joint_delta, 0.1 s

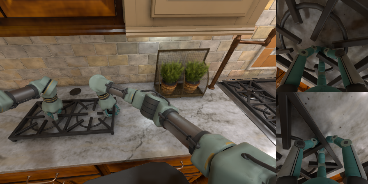R joints 68 -5 -66 55 101 -131 -100, 567 24 25, -2 -13 -99, -94 -34 7, 10, tips 0 -13 145, 18 11 146, -5 1 145. L joints 87 32 -110 61 -123 90 -34, 630 348 22, 4 25 -97, 77 -62 -13, 0, tips 0 4 145, 7 -5 145, -6 -5 145. Torso joints 458. Base. Head -14 41. Camera 112 -18 586, 72 -19 -66, -25 -97 0

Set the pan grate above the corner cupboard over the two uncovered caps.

R523512496535556461547497t500519489i473484483m525489480 L532511495536499526504523t500481486i473516477m526516477 B500500500
